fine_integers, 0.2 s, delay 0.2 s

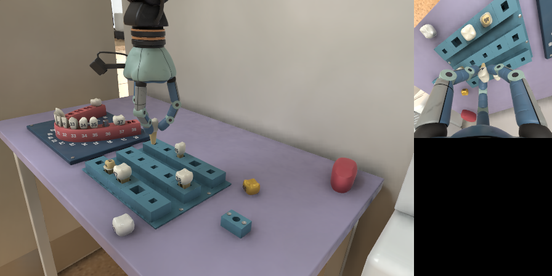R 419 -67 127, 0 -1 -100, 89 46 0, 17, tips 0 -17 146, 15 8 147, -15 8 146. Base. Camera 94 -510 335, 68 62 -40, 68 -73 4
41895,-6693,12688,16223,26821,-43,1746,0,-1657,14635,1457,817,14667,-1471,834,14616,0,0,0

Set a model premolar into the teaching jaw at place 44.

41267,2989,12853,18595,25248,18,300,0,-1034,14345,655,393,14209,-808,443,14282,-5,-9,0
